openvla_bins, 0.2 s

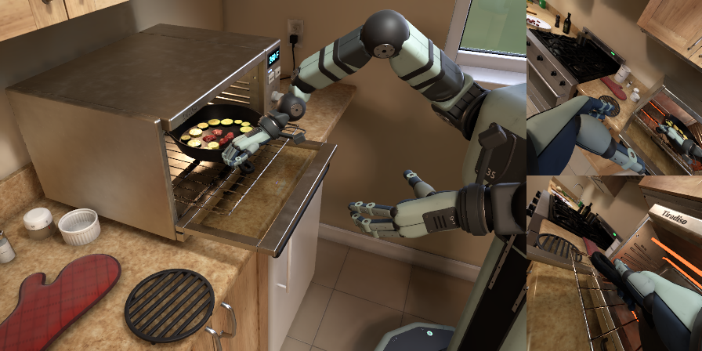R -54 -6 1012, -22 92 32, -91 -8 -40, 0, tips 54 81 66, 19 48 73, 4 46 70, -11 49 75. L 175 25 610, -34 -29 89, 85 -51 16, 81, tips 13 10 103, 18 -89 104, 3 -89 105, -11 -90 102. Camera 1621, -1 -82 -57

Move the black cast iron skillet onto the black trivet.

127 128 128 129 127 129 0 128 128 128 128 128 127 128 128 127 128 128 127 128 128 128 128 128 128 255 128 128 128 128 128 128 128 128 128 128 128 128
